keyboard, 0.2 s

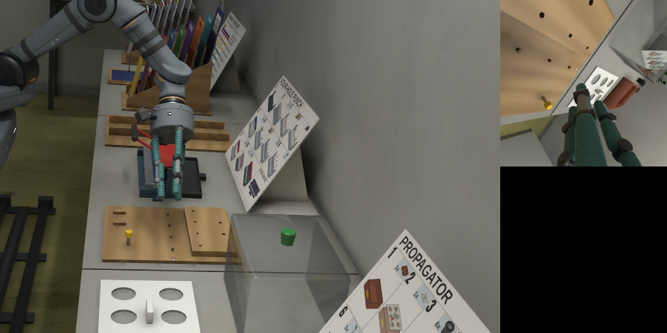R -102 627 1455, 12 71 -70, 99 -15 1, 31. Base. Camera 742, 4 35 93, 99 -12 0

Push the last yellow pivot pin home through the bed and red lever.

> a5 f3 s2 i1 e6 l6
